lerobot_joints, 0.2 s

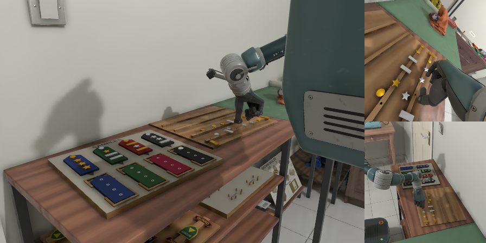R joints 103 61 -126 107 -117 91 -42, 480 -372 881, 0 1 -100, 3 -100 -1, 20, tips 17 23 106, 17 72 108, 6 44 74, -10 40 66, -21 39 59. Torso joints 687. Base. Camera -37 399 1175, 70 -65 -30, -68 -73 -1
{"j1.pos": 102.8, "j2.pos": 60.7, "j3.pos": -125.8, "j4.pos": 106.5, "j5.pos": -117.0, "j6.pos": 91.1, "j7.pos": -42.1, "grip.pos": 20, "thumb_x.pos": 16.9, "thumb_y.pos": 23.0, "thumb_z.pos": 106.5, "index_x.pos": 17.1, "index_y.pos": 71.6, "index_z.pos": 108.1, "middle_x.pos": 6.4, "middle_y.pos": 43.6, "middle_z.pos": 74.1, "ring_x.pos": -9.7, "ring_y.pos": 39.9, "ring_z.pos": 65.6, "little_x.pos": -21.4, "little_y.pos": 39.0, "little_z.pos": 59.4, "t1.pos": 687.5, "forward.pos": 0.0, "left.pos": 0.0, "turn_left.pos": 0.0}

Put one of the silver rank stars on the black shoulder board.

{"j1.pos": 101.6, "j2.pos": 62.1, "j3.pos": -124.0, "j4.pos": 106.0, "j5.pos": -118.3, "j6.pos": 91.6, "j7.pos": -43.8, "grip.pos": 21, "thumb_x.pos": 16.9, "thumb_y.pos": 23.1, "thumb_z.pos": 106.5, "index_x.pos": 16.7, "index_y.pos": 71.7, "index_z.pos": 108.5, "middle_x.pos": 6.4, "middle_y.pos": 43.6, "middle_z.pos": 73.6, "ring_x.pos": -9.7, "ring_y.pos": 40.7, "ring_z.pos": 65.1, "little_x.pos": -21.3, "little_y.pos": 39.0, "little_z.pos": 59.5, "t1.pos": 683.4, "forward.pos": 0.0, "left.pos": 0.0, "turn_left.pos": 0.0}
